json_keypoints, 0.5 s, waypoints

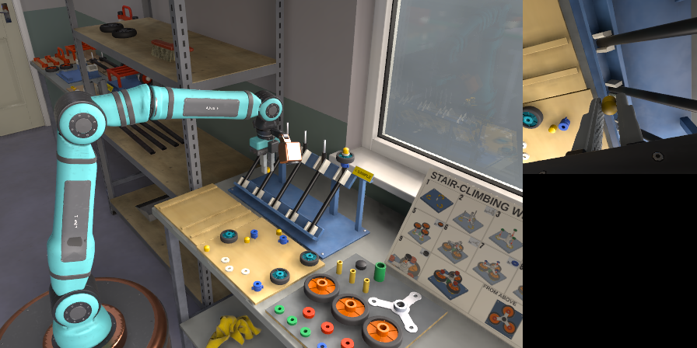R 309 633 166, 0 0 -100, 18 98 0, 16. Base. Camera 1237 -387 924, -60 63 -49, 74 68 -2
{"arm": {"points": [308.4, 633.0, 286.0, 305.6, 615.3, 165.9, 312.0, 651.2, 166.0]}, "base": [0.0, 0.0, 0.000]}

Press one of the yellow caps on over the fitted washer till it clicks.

{"arm": {"points": [219.6, 755.4, 408.8, 217.5, 746.1, 288.8, 221.1, 765.8, 288.8]}}
